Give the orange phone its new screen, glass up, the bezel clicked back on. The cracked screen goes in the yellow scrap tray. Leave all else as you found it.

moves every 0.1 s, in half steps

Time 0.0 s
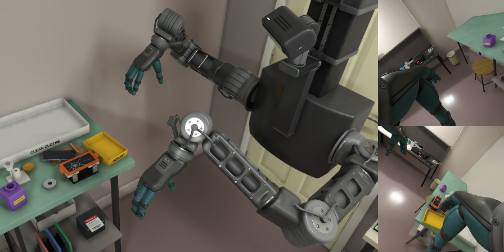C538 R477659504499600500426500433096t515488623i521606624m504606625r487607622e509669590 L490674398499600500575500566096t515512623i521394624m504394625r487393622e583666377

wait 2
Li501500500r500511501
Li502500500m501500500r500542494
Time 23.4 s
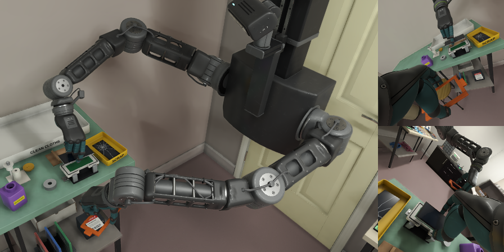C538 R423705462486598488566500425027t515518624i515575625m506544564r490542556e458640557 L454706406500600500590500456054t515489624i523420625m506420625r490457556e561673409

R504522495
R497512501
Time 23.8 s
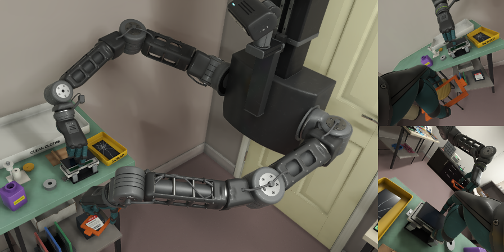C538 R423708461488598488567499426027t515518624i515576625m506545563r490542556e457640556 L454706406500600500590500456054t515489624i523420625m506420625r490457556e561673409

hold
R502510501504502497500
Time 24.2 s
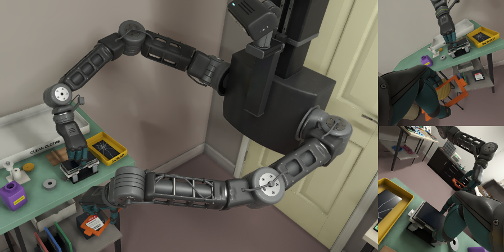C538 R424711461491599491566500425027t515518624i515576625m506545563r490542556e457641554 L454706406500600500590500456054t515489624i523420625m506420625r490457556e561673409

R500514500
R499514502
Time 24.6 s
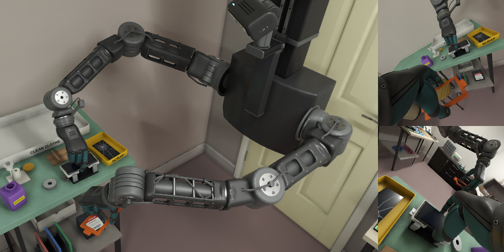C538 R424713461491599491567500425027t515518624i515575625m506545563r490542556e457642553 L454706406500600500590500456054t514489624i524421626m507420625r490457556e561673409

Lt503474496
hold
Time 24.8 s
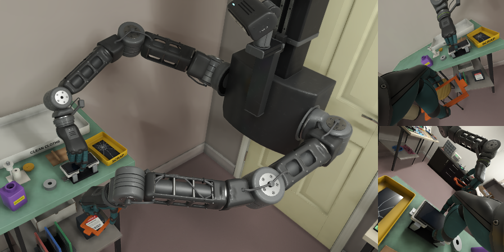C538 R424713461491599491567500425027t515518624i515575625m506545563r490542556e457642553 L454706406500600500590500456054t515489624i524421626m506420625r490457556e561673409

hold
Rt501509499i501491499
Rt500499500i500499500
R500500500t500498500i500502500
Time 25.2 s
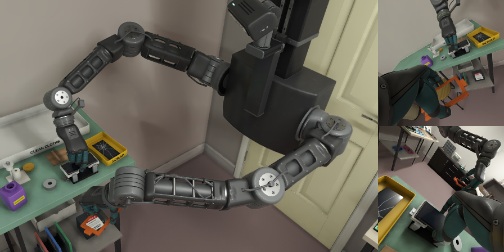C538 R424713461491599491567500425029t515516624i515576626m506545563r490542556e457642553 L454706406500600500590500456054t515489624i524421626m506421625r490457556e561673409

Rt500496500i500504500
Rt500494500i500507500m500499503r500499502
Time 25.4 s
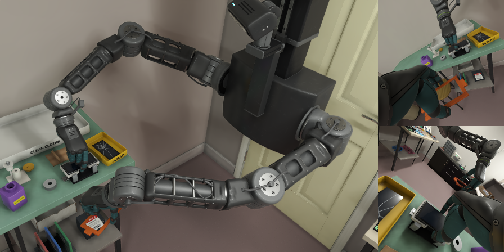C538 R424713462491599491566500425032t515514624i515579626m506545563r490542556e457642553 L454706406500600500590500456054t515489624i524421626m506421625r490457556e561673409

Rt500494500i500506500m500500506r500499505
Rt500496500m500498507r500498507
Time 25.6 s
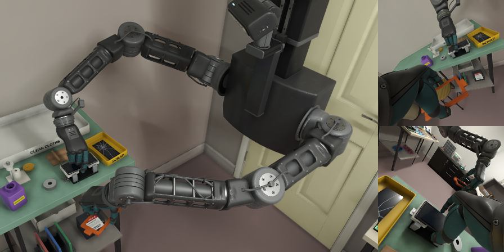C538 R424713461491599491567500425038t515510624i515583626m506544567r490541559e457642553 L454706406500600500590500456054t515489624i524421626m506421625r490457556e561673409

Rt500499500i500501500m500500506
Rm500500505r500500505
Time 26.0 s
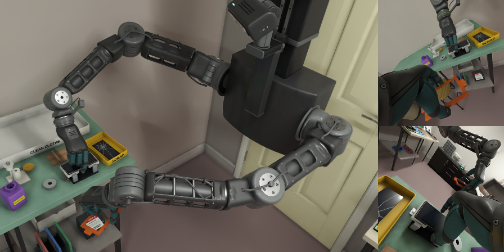C538 R424713461491599491567500425039t515510624i515584626m506544573r490540565e457642553 L454706406500600500590500456054t515489624i524421626m506421625r490457556e561673409

R500482500m500500501r500500501
R500468500
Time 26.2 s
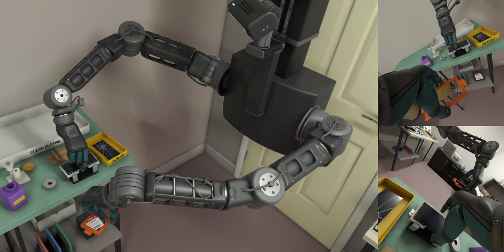C538 R424710461491599491566500425039t515510624i515584626m506544574r490540566e457641554 L454706406500600500590500456054t515489624i524421626m506421625r490457556e561673409

R500456500
R500456500
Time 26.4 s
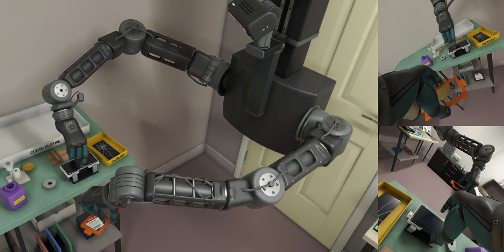C538 R424705461491599491566500425039t515510624i515584626m506544574r490540566e457640554 L454706406500600500590500456054t515489624i524421626m506421625r490457556e561673409

R500464500
R500478500501500498500
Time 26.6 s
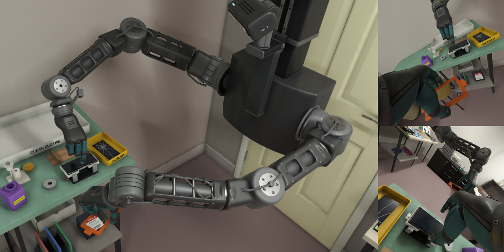C538 R424702462491599491567500425039t515510624i515584626m506544574r490540566e458639555 L454706406500600500590500456054t515489624i524421626m506421625r490457556e561673409

R500490500
hold
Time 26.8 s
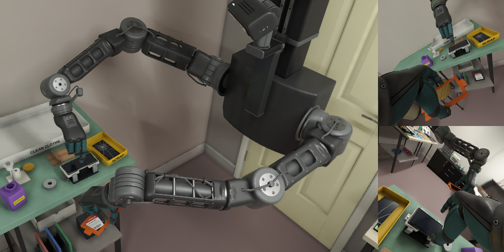C538 R424701462491599491566499425039t515510624i515584626m506544574r490540566e458638554 L454706406500600500590500456054t515489624i524421626m506421625r490457556e561673409

hold
R500500500
B500500496
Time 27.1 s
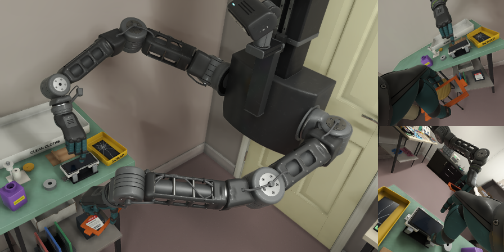C538 R424701462491599491566499425039t515510624i515584626m506544574r490540566e458638554 L454706406500600500590500456054t515489624i524421626m506421625r490457556e561673409

B500500484
Lt502473496i498513498m500513497 B500500468
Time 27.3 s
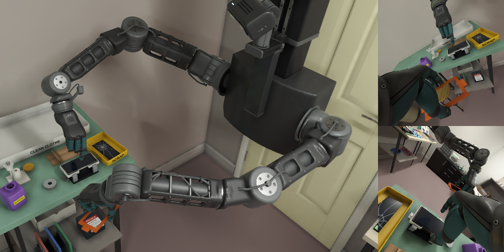C538 R422701467491599492564499423039t515510624i515584626m506544574r490540566e459638557 L450706410500600500588500453054t515489624i524421626m506421625r490457556e559673409

B500500453
B500500442
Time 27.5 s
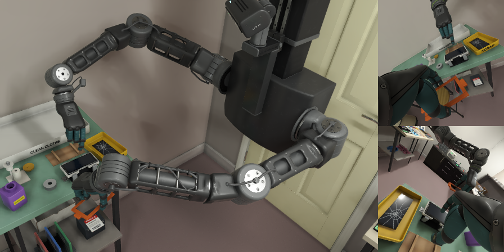C538 R419701480490599492558499418039t515510624i515584626m506544574r490540566e462638565 L443706422500600500584500446054t515489624i524421626m506421625r490457556e552673411

Lt502471495 B500500435
B500500432
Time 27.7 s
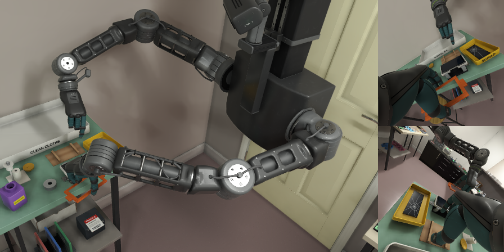C538 R417701497490599493549499413039t515510624i515584626m506544574r490540566e468638577 L435706437500600500578500438054t515489624i524421626m506421625r490457556e542673415

B500500434
B500500441
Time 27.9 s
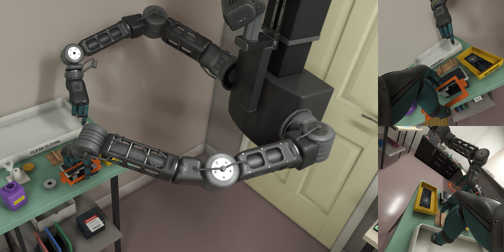C538 R417701514489599494540499408039t515510624i515584626m506544574r490540566e476638589 L428706452500600500572500430054t515489624i524421626m506421625r490457556e533673420

B500500452
B500500466
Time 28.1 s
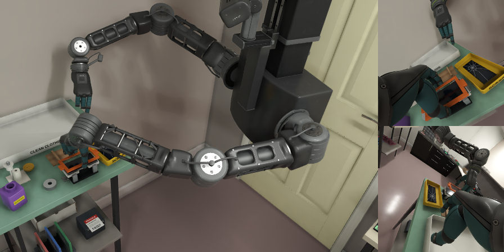C538 R417701526489599495534499406039t515510624i515584626m506544574r490540566e482638598 L424706463500600500567500426054t515489624i524421626m506421625r490457556e526673425

B500500483
hold
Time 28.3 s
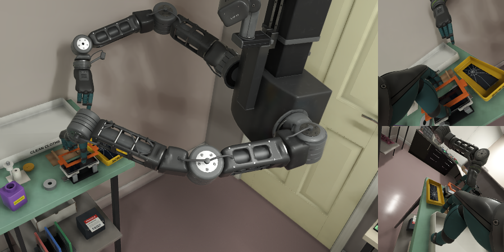C538 R418701529489599495532499405039t515510624i515584626m506544574r490540566e485638601 L424706466500600500566500424054t515489624i524421626m506421625r490457556e523673427

hold
hold
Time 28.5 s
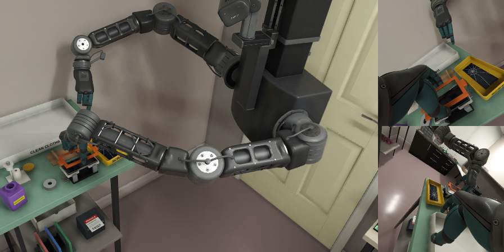C538 R418701528489599495532499405039t515510624i515584626m506544574r490540566e485638601 L424706466500600500566500425054t515489624i524421626m506421625r490457556e523673426

hold
L500502500
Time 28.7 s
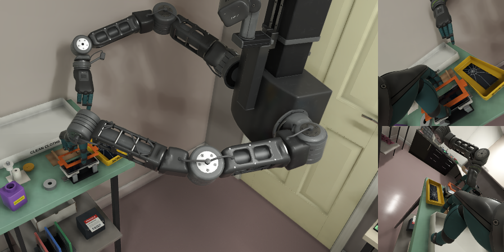C538 R418701528489599495532499405039t515510624i515584626m506544574r490540566e485638600 L424706466500600500566500425054t515489624i524421626m506421625r490457556e523673426

L499512497
L500522496501498498500
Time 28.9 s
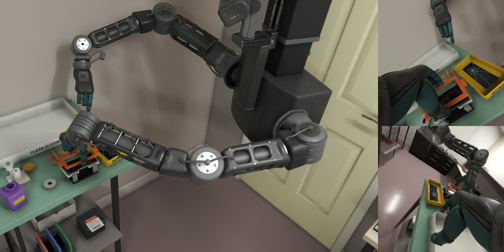C538 R417701528489599495532499405039t515510624i515584626m506544574r490540566e485638600 L424707465500600500566500425054t515489624i524421626m506421625r490457556e523673426

L502524496
L500522496501498498500
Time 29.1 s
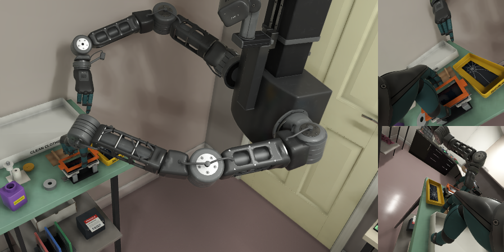C538 R418701528489599495532499405039t515510624i515584626m506544574r490540566e485638600 L424710465501600501567500425054t515489624i524421626m506421625r490457556e524675426

L499516497e499498497
L500512500e501494494
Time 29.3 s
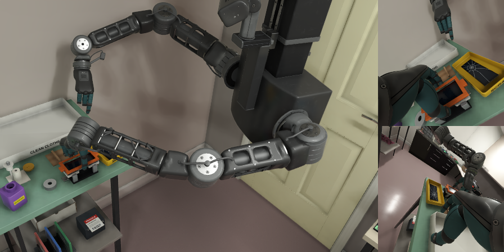C538 R418701528489599495532499405039t515510624i515584626m506544574r490540566e485638600 L424711465501600501567500426054t515489624i524421626m506421625r490457556e524675426

L500510500
L500510500
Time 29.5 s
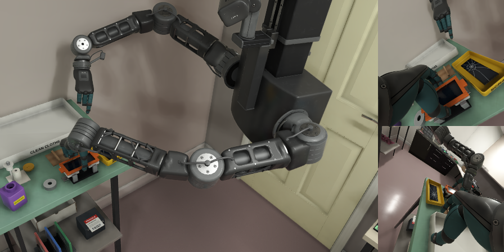C538 R418701528489599495532499405039t515510624i515584626m506544574r490540566e485638600 L424713465501600501567500426054t515489624i524421626m507421625r490457556e524674426

L500506500
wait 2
Lt501486499i499507499m500507499
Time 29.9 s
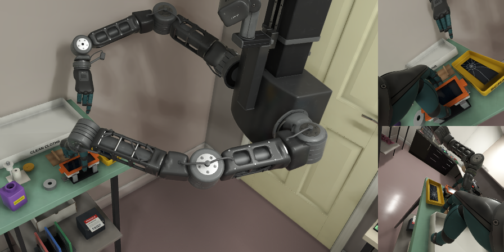C538 R418701528489599495532499405039t515510624i515584626m506544574r490540566e485638600 L424713465501600501567500426054t515489624i524421626m507421625r490457556e524675426

Lt500501500i500501500m500501500
Lt500502500i500498500m500498500
Lt500504500i500496500m500496500
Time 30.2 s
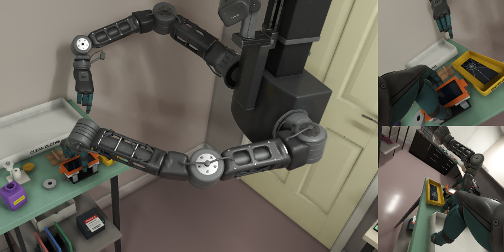C538 R417701528489599495532499405039t515510624i515584626m506544574r490540566e485638600 L424713465501600501567500426057t515492624i524420626m507420625r490457556e524675426

Lt500506500i500491500m500491500r500501503
Lt500505500r500501505
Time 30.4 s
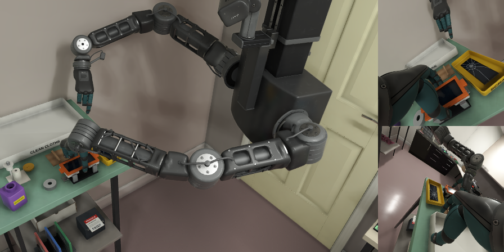C538 R418701528489599495532499405039t515510624i515584626m506544574r490540566e485638600 L424713465501600501567500426063t515494624i524416626m507416625r490457556e524675426

Lt500501500i500495500m500495500r500501505
Lr500501506
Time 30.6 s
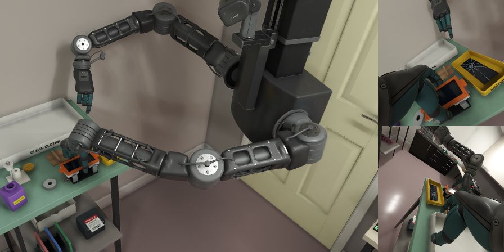C538 R418701528489599495532499405039t515510624i515584626m506544574r490540566e485638600 L424713465501600501567500426071t515497624i524412626m507411625r490458560e524675426

L500494500r500501505
L500486500t500499500r500501504
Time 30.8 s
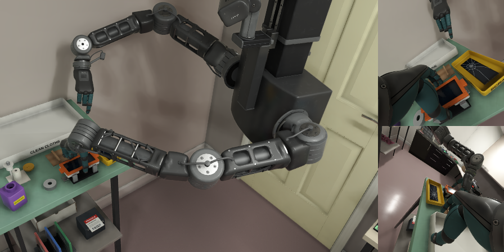C538 R418701528489599495532499405039t515510624i515584626m506544574r490540566e485638600 L424713465501600501567500426070t515496624i524411626m507411625r490459563e524675426

L500480500
L503478499499502502500r500500501
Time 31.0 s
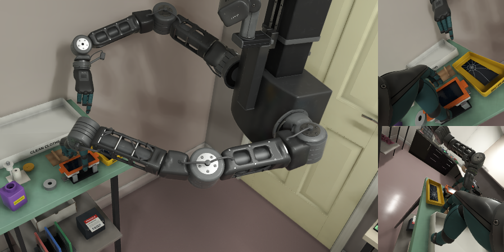C538 R418701528489599495532499405039t515510624i515584626m506544574r490540566e485638600 L424711465501600501567500426069t515495624i524411626m507411625r490460565e524674425

L505482498r500500501
L504492497499500502500
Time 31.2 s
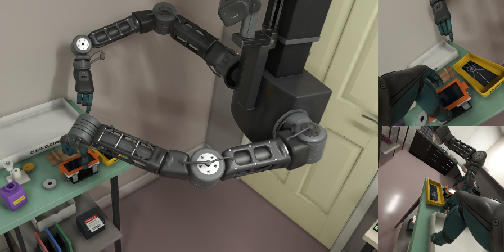C538 R418701528489599495532499405039t515510624i515584626m506544574r490540566e485638600 L424709465500600500566500425069t515495624i524411626m507411625r490460566e524673424

hold
L499502502
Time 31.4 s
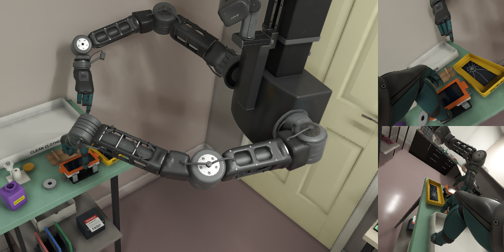C538 R418701528489599495532499405039t515510624i515584626m506544574r490540566e485638600 L424708464500600500566500425069t515495624i524411626m507411625r490460566e524674424

hold
Lt500488500i500511500m500512500
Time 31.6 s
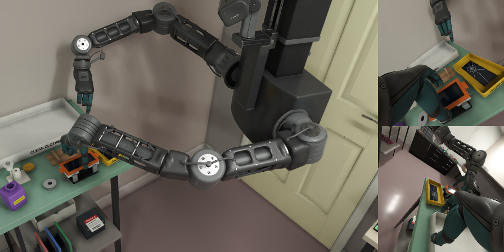C538 R418701528489599495532499405039t515510624i515584626m506544574r490540566e485638600 L424709465500600500566500425069t515495624i524411626m507411625r490460566e524674424

hold
Lt500488500i500511500m500512500
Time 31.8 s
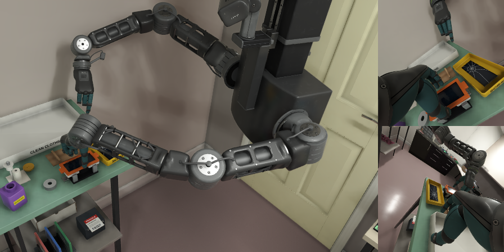C538 R418701528489599495532499405039t515510624i515584626m506544574r490540566e485638600 L424709464500600500566500425053t515487624i524419626m507420626r490460566e524674424

Lt500496500
Lt500498500i500505500m500504500
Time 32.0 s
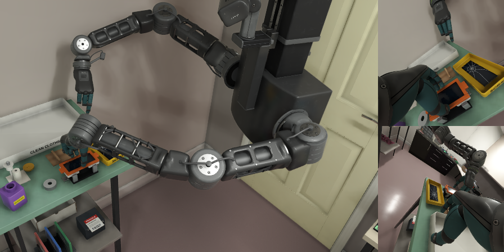C538 R418701528489599495532499405039t515510624i515584626m506544574r490540566e485638600 L424709465500600500566500425044t515483624i524424626m507425626r490460566e524674424

Lt500498500
Lt500501500i500501500
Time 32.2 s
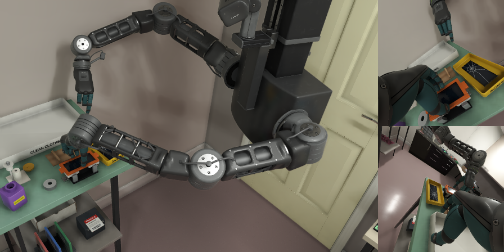C538 R418701528489599495532499405039t515510624i515584626m506544574r490540566e485638600 L424709465500600500566500425041t515482624i524426626m507427626r490460566e524674424

Lt500494499i500504499m500504499r500500499
L500504500t500497500i500501500m500501500r500501500
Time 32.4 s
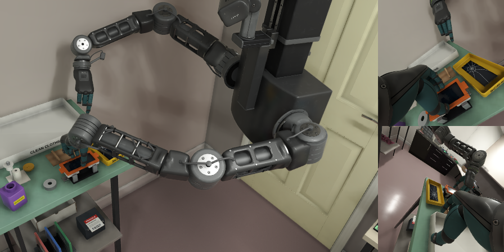C538 R418701528489599495532499405039t515510624i515584626m506544574r490540566e485638600 L424709465500600500566500425037t515480624i524428625m507428625r490460566e524674424

L500512500t500495499i500503499m500502499r500500499
L500518500t500500501i500499500m500498500r500500501
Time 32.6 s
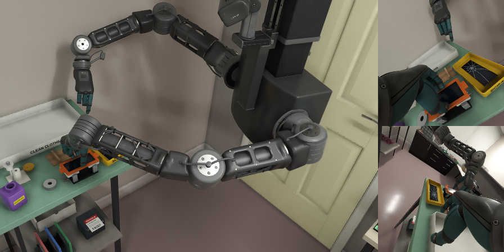C538 R417701528489599495532499405039t515510624i515584626m506544574r490540566e485638600 L424709465500600500566500425036t515479624i524429625m507429625r490460565e524674424

L501522498
L501530498i500498501
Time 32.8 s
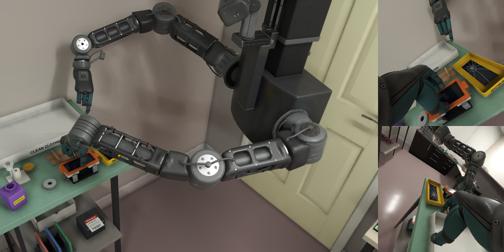C538 R417701528488599495532499405039t515510624i515584626m506544574r490540566e485638600 L424709465500600500566500425037t516480625i524429625m507427625r490460566e524674424

L503538499t499500500
L504542500
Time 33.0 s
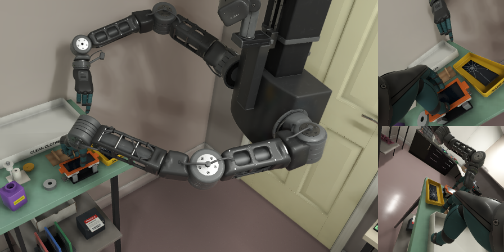C538 R417701528488599495532499405039t515510624i515584626m506544574r490540566e485638600 L424710465500600500566500425037t516481624i524430625m507427625r490460566e524674424

L505542498i500496501
L505532498t498498500
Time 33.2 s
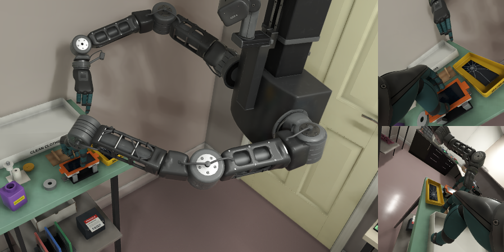C538 R417701528488599495532499405039t515510624i515584626m506544574r490540566e485638600 L424710465500600500566500425038t516481624i524430625m507427625r490460566e524674425

L506516496t498497500i500494501
L504502497
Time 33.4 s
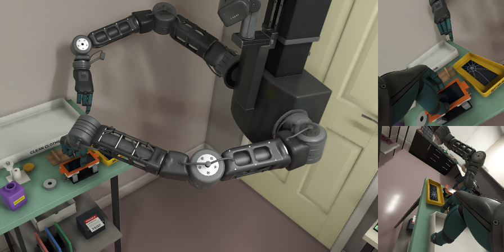C538 R417701528489599495532499405039t515510624i515584626m506544574r490540566e485638600 L424710465500600500566500425037t515479624i523428625m507427625r490460566e524674425

L503486499t498498500i501494501m499500501
L500480500t499499500
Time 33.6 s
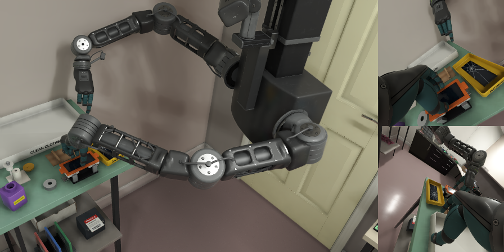C538 R418701528489599495532499405039t515510624i515584626m506544574r490540566e485638601 L424708465500600500566500425038t514478624i524424626m506427626r490460566e524674425

Lt501501500i500501500
L500496500i500503499m500500499
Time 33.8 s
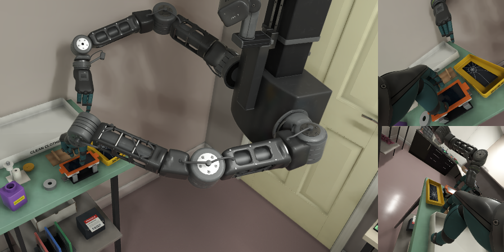C538 R417701528489599495532499405039t515510624i515584626m506544574r490540566e485638601 L424707464500600500566500425038t514479624i524424626m506427626r490460566e524673424

hold
hold
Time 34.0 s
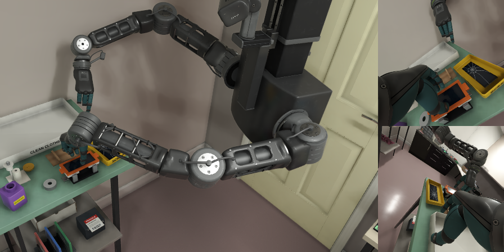C538 R418701528489599495532499405039t515510624i515584626m506544574r490540566e485638601 L424707465500600500566500425038t515479624i524427625m506427625r490460566e524673424

L502480496t500512500i500489500m501488500
L507456490t500524500i500477500m501476500
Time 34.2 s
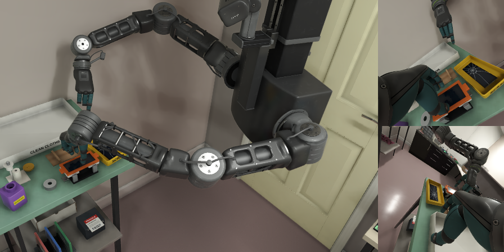C538 R418701528489599495532499405039t515510624i515584626m506544574r490540566e485638600 L425704464500600500566500425049t515485624i524421625m506421625r490460566e524672424

L526442464e517484452
L548444434e533490418
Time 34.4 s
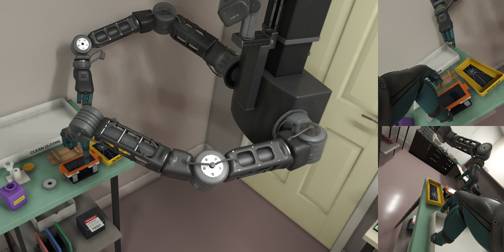C538 R417701528489599495532499405039t515510624i515584626m506544574r490540566e485638601 L428697459499600500566500425081t515501625i524405625m507405625r490460566e525670420

L564454415
L564464415i500499500
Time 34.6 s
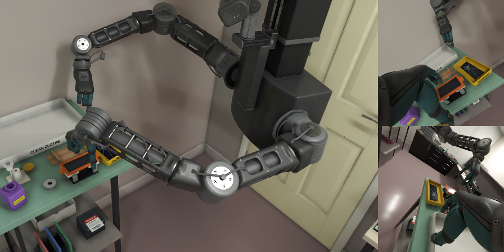C538 R418701528489599495532499405039t515510624i515584626m506544574r490540566e485638601 L435693450499600500567500425085t515503624i524404625m507403625r490460566e530670409

L550476433
L535484455
